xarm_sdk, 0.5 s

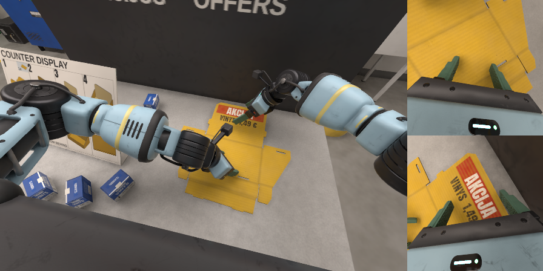R 682 -39 841, 17 53 -83, 93 -37 -5, 106. L 462 -6 818, 38 -43 -82, -75 -66 0, 70. Base. Head 12 52. Camera 189 16 1299, 60 13 -79, 21 -98 0
right.set_servo_cartesian([681.7, -38.6, 840.6, -176.6, -33.9, 66.6])
right.set_gripper_position(818)
left.set_servo_cartesian([461.6, -6.1, 818.3, 179.9, -35.3, -48.5])
left.set_gripper_position(539)
base.move(0.0, 0.0, 0.0)
head.move(11.9, 52.1)

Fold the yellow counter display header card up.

right.set_servo_cartesian([656.0, -34.7, 903.4, -175.5, -33.6, 66.3])
right.set_gripper_position(804)
left.set_servo_cartesian([463.2, -5.7, 812.5, 180.2, -35.0, -48.4])
left.set_gripper_position(541)
base.move(-0.2, -0.1, 0.0)
